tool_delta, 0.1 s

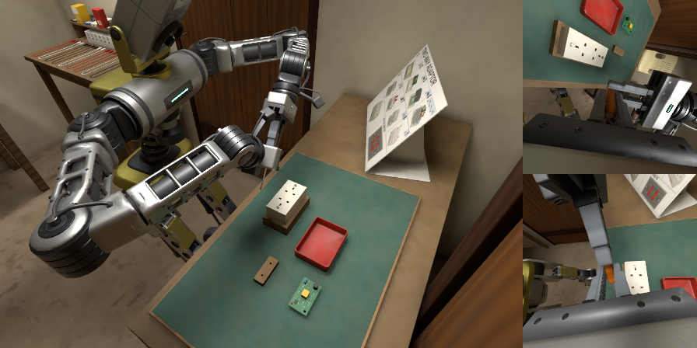R -7 476 564, 29 70 65, 91 1 -41, 15. L 3 456 588, -29 71 -64, -29 -71 -65, 15. Base. Camera 668, -3 68 73, 100 5 0

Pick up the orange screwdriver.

R500500500500500500525 L500500500500500500485 B500500500
